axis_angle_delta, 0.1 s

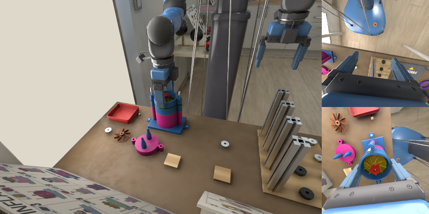R 368 -166 130, 0 0 -100, -100 1 0, 83. L 213 171 215, 0 0 -100, 0 100 0, 94. Base. Camera 830 22 462, -73 -33 -60, -36 93 -8

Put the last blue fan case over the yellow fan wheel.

right position: 0.0 0.0 -0.4; gripper: 9.4
base: 0.0 0.0 0.0
